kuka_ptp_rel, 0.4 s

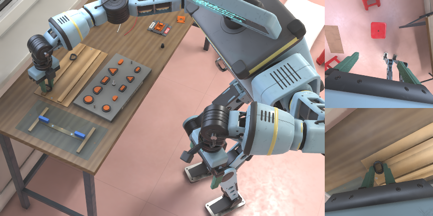R joints 115 24 -101 36 -83 77 -102, 688 -331 26, 0 0 -100, -91 -41 0, 25. L joints 12 122 33 112 122 -87 36, 429 364 306, 0 0 -100, 0 -100 0, 110. Torso joints 339. Base. Camera 919 911 1456, -32 -53 -78, -89 44 7

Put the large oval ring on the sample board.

R: PTP_REL {A1 2.25, A2 2.98, A3 -0.18, A4 5.94, A5 -0.30, A6 1.25, A7 6.13}
R: GRIP(18.8)
L: PTP_REL {A1 0.12, A2 -0.05, A3 -0.01, A4 0.11, A5 0.00, A6 -0.03, A7 0.08}
